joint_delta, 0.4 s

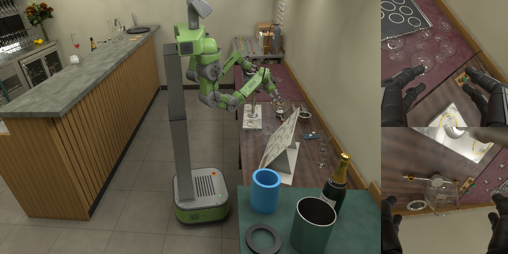R joints -27 -1 48 72 37 -101 -38, 580 88 225, 46 36 -81, -20 93 29, 126, tips 18 -87 138, 18 87 139, -18 87 138, -18 -87 139. L joints 37 -19 70 64 41 -87 124, 565 478 251, 68 18 -71, 56 -75 35, 70, tips 18 43 147, 18 -43 147, -18 -43 147, -18 43 147. Torso joints 743. Base. Camera -113 -1488 1022, 4 85 -53, 99 -10 -7

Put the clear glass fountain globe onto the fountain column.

R515459450581453610212500t500500500i500500499m500500500r500499499 L500501500500500500500501t500501500i500500500m500500500r500500500 B500500500
